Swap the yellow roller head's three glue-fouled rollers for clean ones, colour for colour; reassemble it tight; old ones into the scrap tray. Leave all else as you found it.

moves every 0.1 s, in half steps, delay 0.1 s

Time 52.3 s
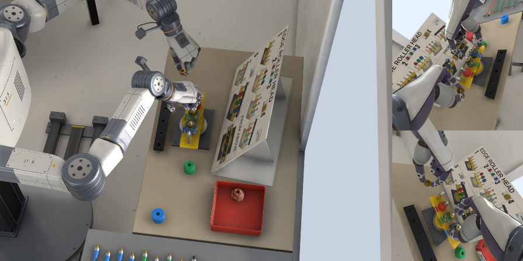C557 R479902529501600500588499548046t515516624i523578625m507577626r490540566l479539559e421857442 L483902565500600500428500570006t516468624i516440625m507455563r490457556l478458551e414877641

R455512425501480502500 L543484417500470500500
R466510444501484502500 L538500428500474500500
R480506461499490502500 L526516445500480500500
R489504482 L515528471
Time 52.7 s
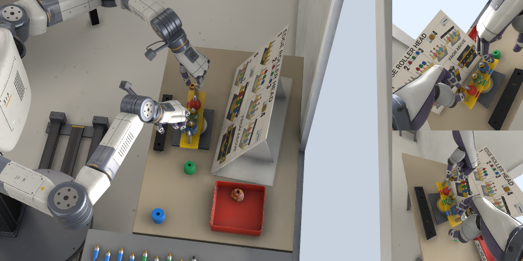C557 R472904516500600500582500558046t515516624i523578625m507577626r490540566l479539559e415859428 L490902550500600500417500556006t517468624i516439625m507455563r490457556l478458551e424877629

L505528491t499492498
L499520502
R502500501500500500500 L499508502501500498500
hold
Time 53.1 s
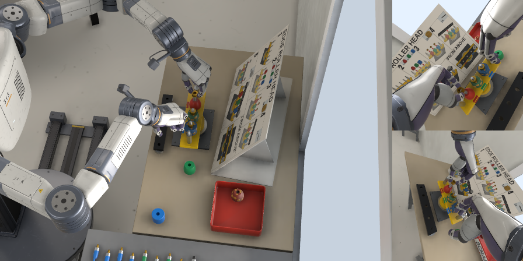C557 R471904516500600500581500558046t515516624i523578625m507577626r490540566l479539559e414859427 L491906549500600500416500555006t516468624i516439625m507455563r490457556l478458551e425879628

R501500498
hold
hold
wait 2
L498502499
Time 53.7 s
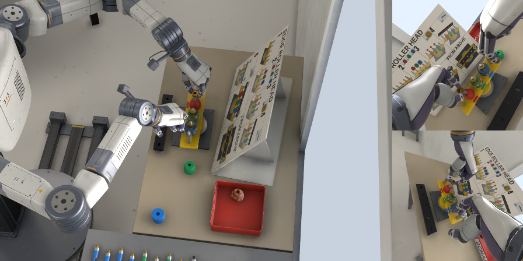C557 R471904516500600500581500558046t515516624i523578625m507577626r490540566l479539559e414859427 L491906549500600500416500555006t516468624i516439625m507455563r490457556l478458551e425879628

L498506499
L500510500
L500510500
L500512500
